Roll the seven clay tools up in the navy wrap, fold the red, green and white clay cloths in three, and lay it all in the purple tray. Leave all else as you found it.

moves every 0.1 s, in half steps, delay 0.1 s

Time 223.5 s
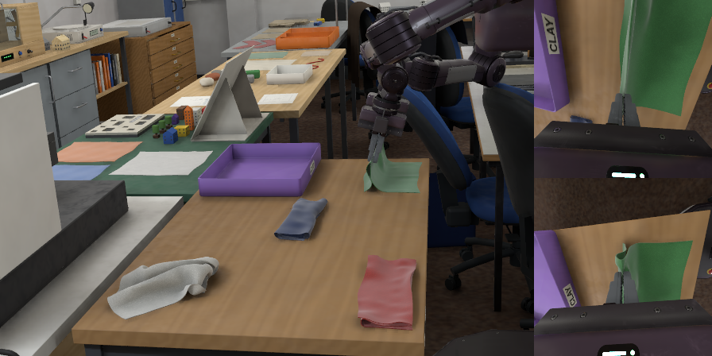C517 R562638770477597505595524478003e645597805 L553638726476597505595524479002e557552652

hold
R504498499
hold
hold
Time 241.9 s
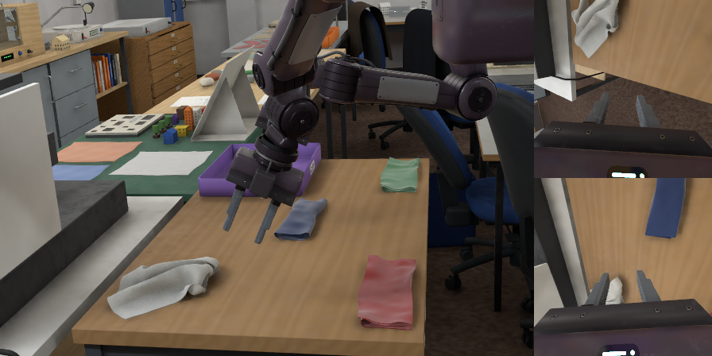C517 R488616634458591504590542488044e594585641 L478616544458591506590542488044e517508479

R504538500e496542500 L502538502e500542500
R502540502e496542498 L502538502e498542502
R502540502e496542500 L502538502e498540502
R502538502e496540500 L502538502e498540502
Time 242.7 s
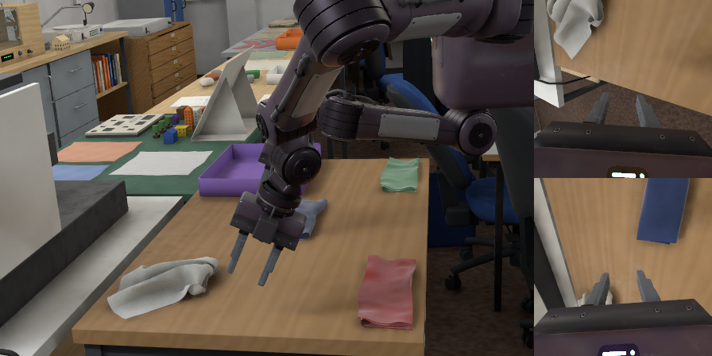C517 R488632634458591504590542488044e593602644 L478632544458591506590542488044e517524479

hold
hold
hold
R500498500500500500505 L500500502500498500500
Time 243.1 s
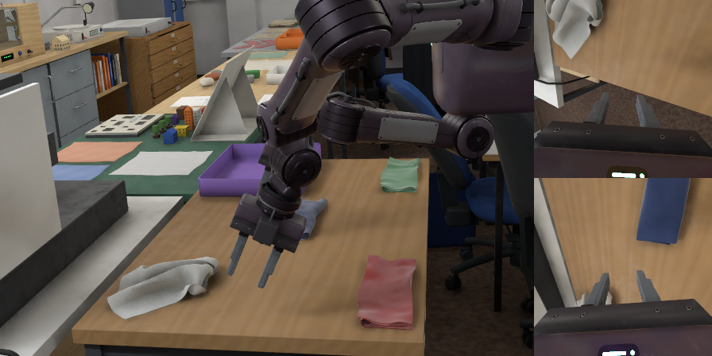C517 R488632634458591504590542488044e593602644 L478632544458591506590542488044e517524479

R496498498 L498500504502496500503e502516496
R487500495498502500500 L489500507506490499500e505524493
R481500488496504500500 L479500506508482497497e500526498
R472498485494504499497 L471500509512476497500
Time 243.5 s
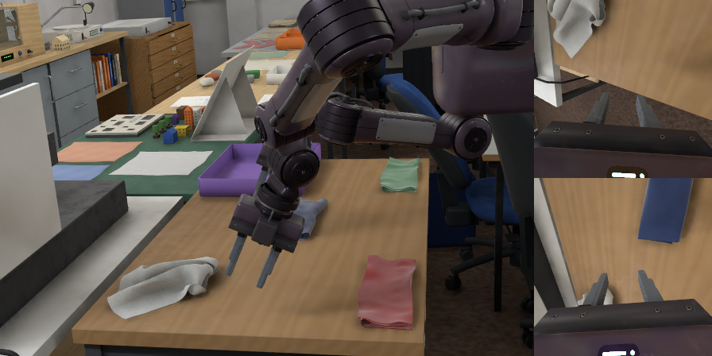C517 R486632633458591504590542486049e590603643 L476632545458591506591542495047e518528478

R466496483494504499500 L467500513514472497493
R464498482494504499500 L463500516514470497500
R464498482494504501507 L463500516514470497491
R464496482494504501500 L463500514514470499500
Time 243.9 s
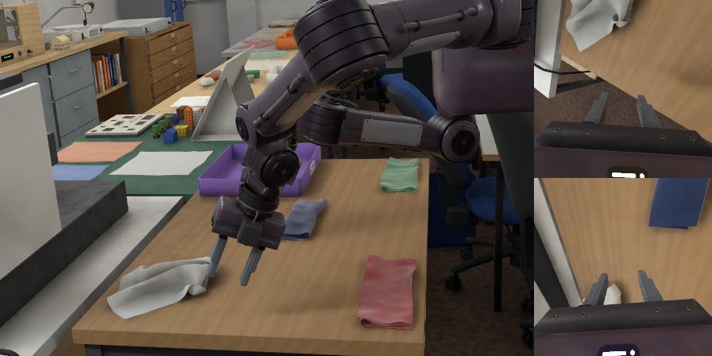C517 R477632629459591501590540482046e581602638 L468633547460591506590538519037e515531481

R466496481494504499500 L463500514514470497500
R464496482492504499500 L463500514514470497500
R464496482492504499500 L463500514514470497496
R464498482494506501500 L463500516514470497500
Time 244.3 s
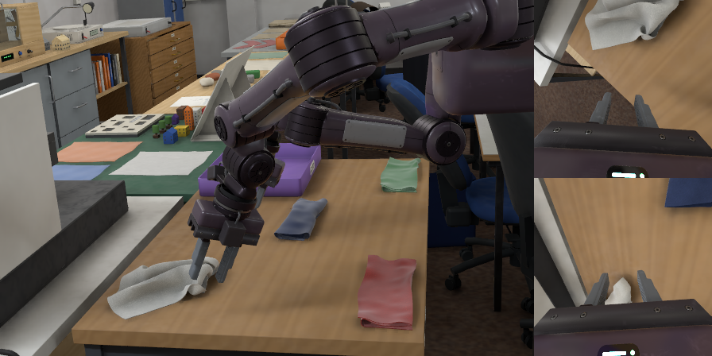C517 R469631624460592497589538477046e573601631 L459633550461592507584533543033e513534485

R466498483496506500500 L465498514514472497500e486504522
R481496492e481496496 L481498508508482499500e490502517
R496496500498500500500e501504514
Re512506519
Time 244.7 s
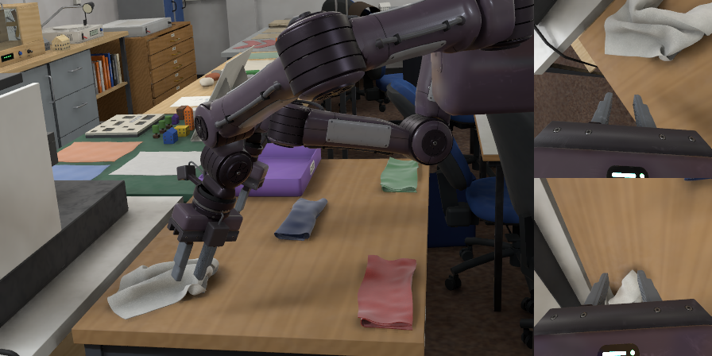C517 R463631621460592496589537473046e569601631 L452634552461592507576527559034e511535488

hold
Re505502512 L502498502
hold
Re503502514
